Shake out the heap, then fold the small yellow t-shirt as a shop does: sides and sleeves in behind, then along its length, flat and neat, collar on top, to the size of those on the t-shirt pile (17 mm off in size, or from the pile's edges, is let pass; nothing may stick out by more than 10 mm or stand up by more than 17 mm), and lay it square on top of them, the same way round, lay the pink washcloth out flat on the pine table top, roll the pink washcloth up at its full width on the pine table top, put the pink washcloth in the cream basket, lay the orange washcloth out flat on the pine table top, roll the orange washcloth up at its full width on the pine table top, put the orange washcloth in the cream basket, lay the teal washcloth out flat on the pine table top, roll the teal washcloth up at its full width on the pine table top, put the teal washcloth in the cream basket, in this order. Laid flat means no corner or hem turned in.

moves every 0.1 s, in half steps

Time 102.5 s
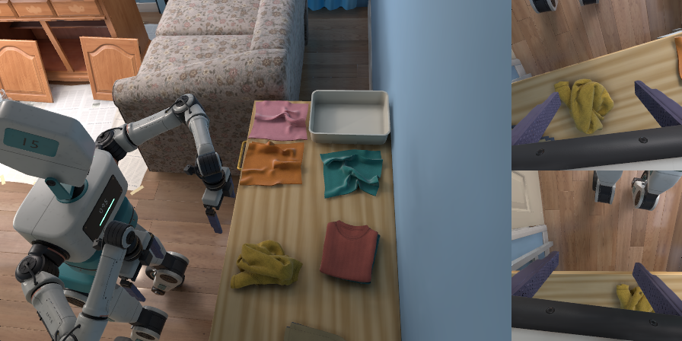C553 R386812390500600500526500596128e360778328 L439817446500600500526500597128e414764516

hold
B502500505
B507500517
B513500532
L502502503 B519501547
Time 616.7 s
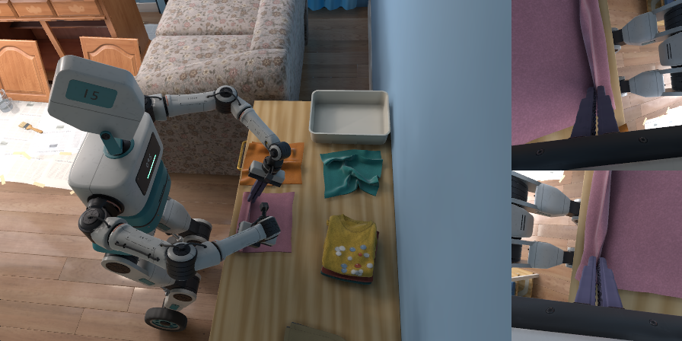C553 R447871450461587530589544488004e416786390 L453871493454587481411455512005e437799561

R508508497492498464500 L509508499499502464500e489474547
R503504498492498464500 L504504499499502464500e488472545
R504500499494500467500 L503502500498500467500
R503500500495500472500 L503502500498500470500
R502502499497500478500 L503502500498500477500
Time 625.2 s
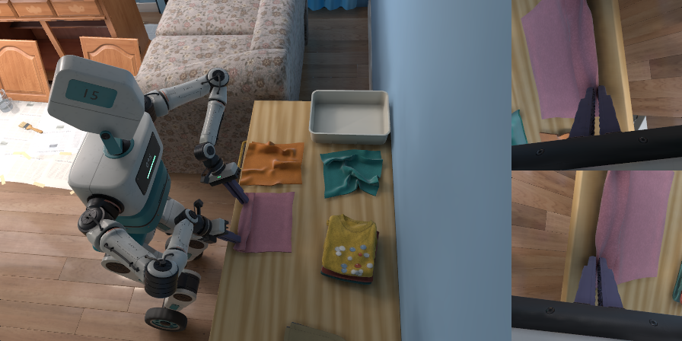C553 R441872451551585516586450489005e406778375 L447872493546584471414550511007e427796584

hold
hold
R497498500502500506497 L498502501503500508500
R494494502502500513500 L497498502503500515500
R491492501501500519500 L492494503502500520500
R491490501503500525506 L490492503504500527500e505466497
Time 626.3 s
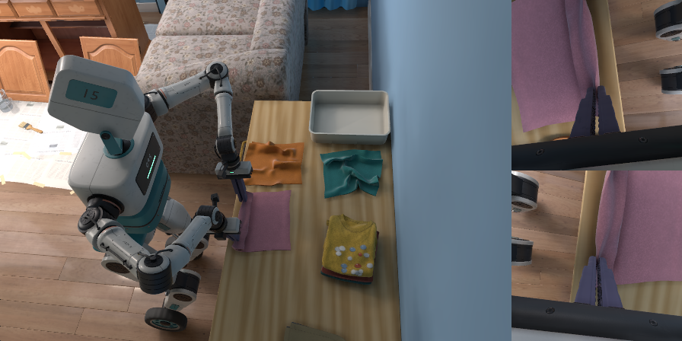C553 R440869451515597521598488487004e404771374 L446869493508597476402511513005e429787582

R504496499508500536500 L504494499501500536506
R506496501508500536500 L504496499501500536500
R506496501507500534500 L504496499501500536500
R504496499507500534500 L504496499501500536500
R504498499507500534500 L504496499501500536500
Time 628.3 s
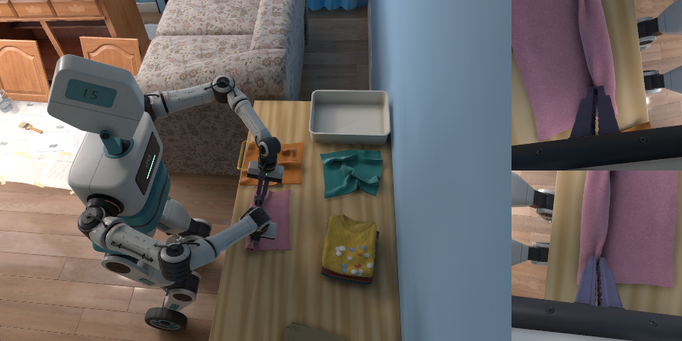C553 R457870450486596525597518487004e414780386 L462870492479596480403482513005e436790567

R506506498497500485500 L504506499498500484500
R504502499499500491500 L503504500
L503504500500500497500
hold
hold
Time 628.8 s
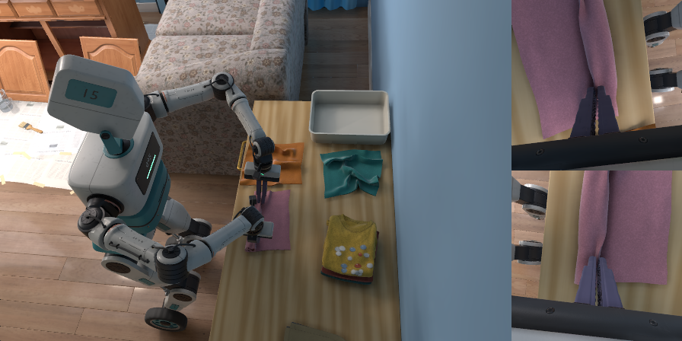C553 R458870450493597524599510486004e413778384 L463871491487597479401489513005e435789569

hold
R504502499498498497519 L504502499500500497518
R509502499498498494500 L510500500498500494500
R512500499498500494500 L510500500500500493500
R510500497498500494500 L509500499500502493500
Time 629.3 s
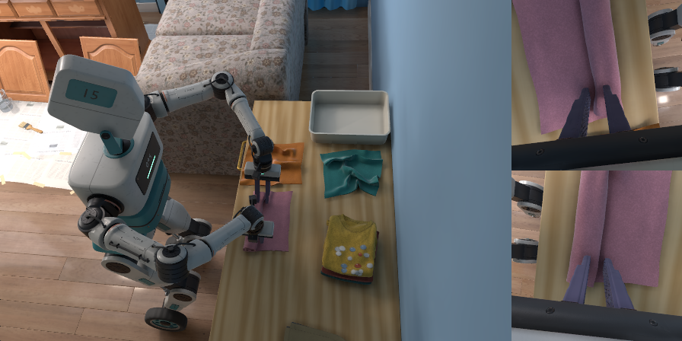C553 R460870450496597523599507487023e413778384 L465870491491597479401493513023e435788570

hold
L503500500499500498500
hold
hold
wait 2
R501494502499500496517 L500494500500500497517
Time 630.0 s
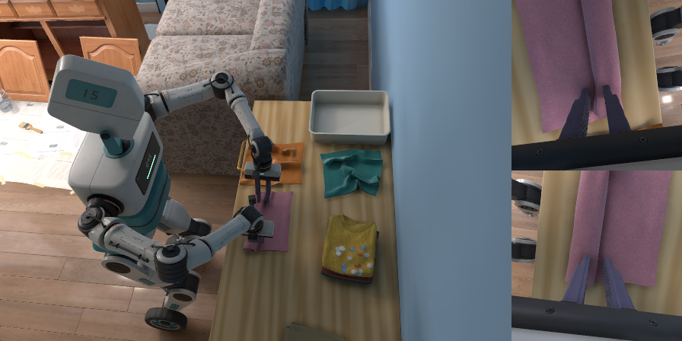C553 R460870449497597523599506487023e413777384 L465870491492597478401495514023e435788570

R503486500499500491500 L500486500500500493500
R502478499499500488500 L500478500499500488500
R500474500498500484500 L500476500498500487500
R498478501498500480500 L497478500497500482500
R496484501498502477500 L494484502498498477500
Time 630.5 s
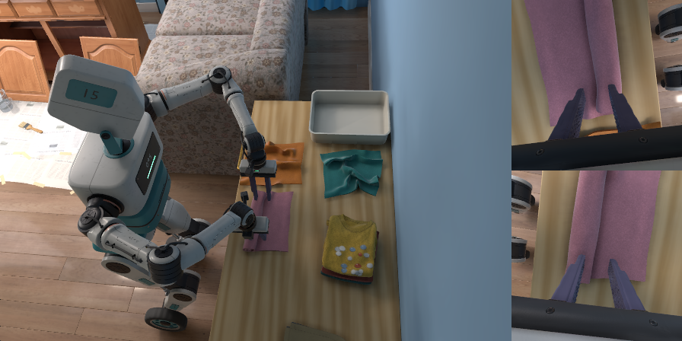C553 R460865449511597521599492487040e409771381 L465865491503597477401506514040e433785574

R488488501496502473500 L490488503497498472500
R482490503495500472500 L482490503495500472500
R475492503497498475500 L477492502496502473500
R475494503498500477500 L477494502498500477500e490490517
R478498501499500481500e490508485 L480496502497500482500
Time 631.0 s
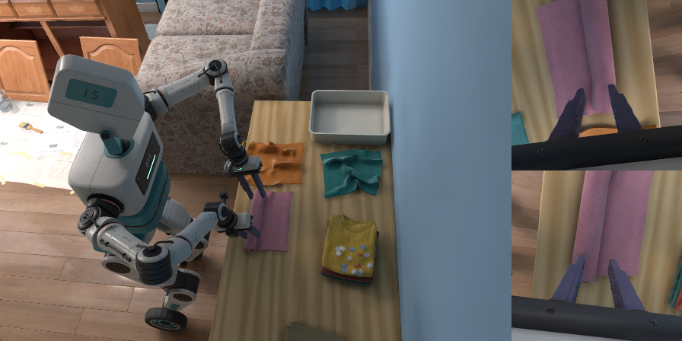C553 R455862450534592518594468487040e405765378 L460862492528593474406532513040e429781581

R482498503499500488500e494518485 L484496502498500487500
R492498503498500494500e499508496 L491500501
R498500501499500498500
hold
hold
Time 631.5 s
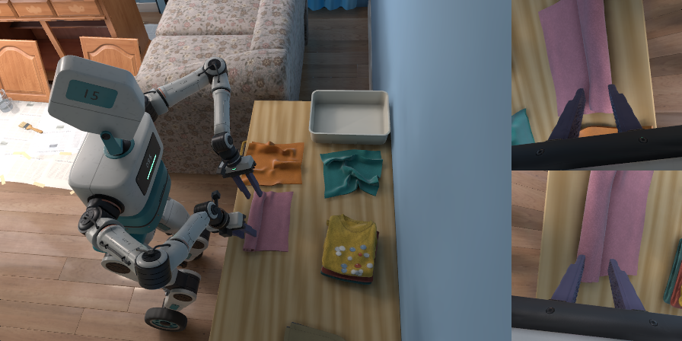C553 R453862450540590517592462488040e404767376 L458862492533591473408537512040e429782582

hold
hold
R494504499500500497500 L496502501499500498500
R488506501498500494500 L491506501498500494500
R481510501499500491500 L490510503499500491500
R480514502499500488500 L491512501498500487500
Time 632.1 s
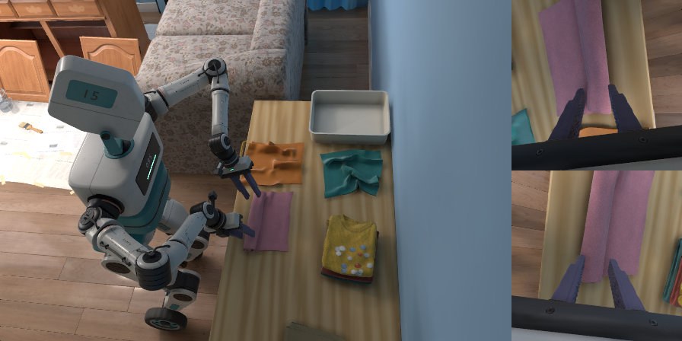C553 R451863451543589517590458488040e404768375 L456863492537589472409541512040e428783583

R484518499498500487500 L493516500498500484500
R491520501498500487500 L494520499500500486500
R497522502500500490500 L499520498499502491500
R498522501 L502522499
R503518498 L503520500
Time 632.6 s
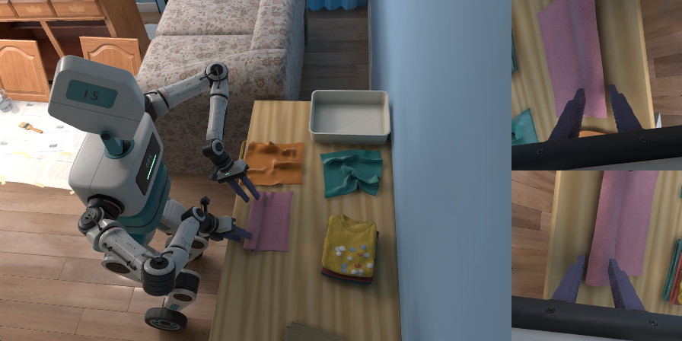C553 R448869451552584516586450488040e405775375 L455868492545584471414550512040e428788583

R504514499 L503514500
R503508500e505498507 L503508500
hold
hold
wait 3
L499498498
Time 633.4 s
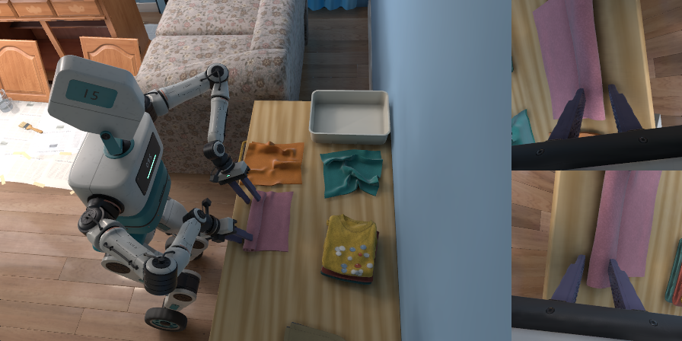C553 R449870451552584516586450488040e406776375 L456870492545584471414550512040e429790583

hold
hold
hold
R500502500500500500488 L501502502500498500488
L501504502
R500504500498500501500 L500504500
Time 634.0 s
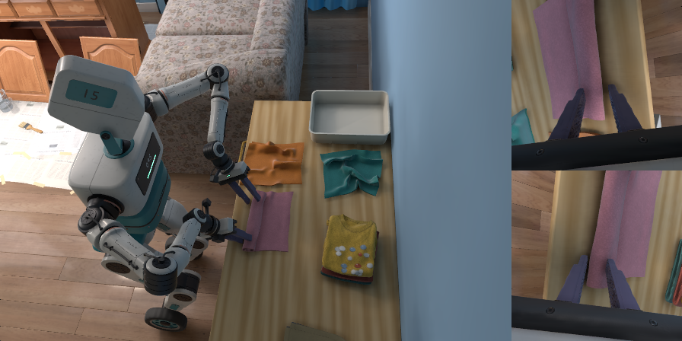C553 R449871451551584516586450488028e406776375 L456871492545584471414550511031e429790583

L500504500
hold
hold
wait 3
R499502498500500500488 L501502502499500498488
R499504498 L501504502
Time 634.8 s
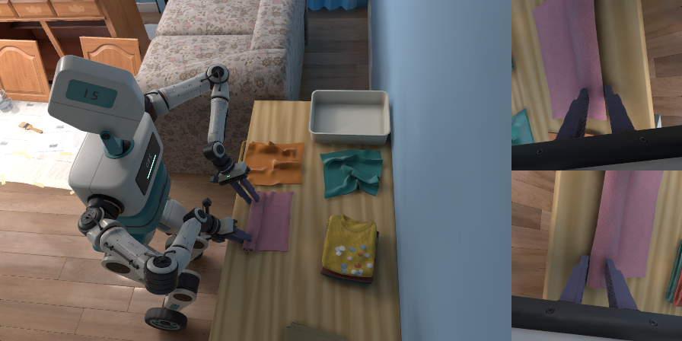C553 R449871451551584516586450489028e406776376 L456871492546584471414550511028e429790583

R498504501 L500504500
R498504501502500499496 L500504500
L500504500500500500497
Le502494496
hold
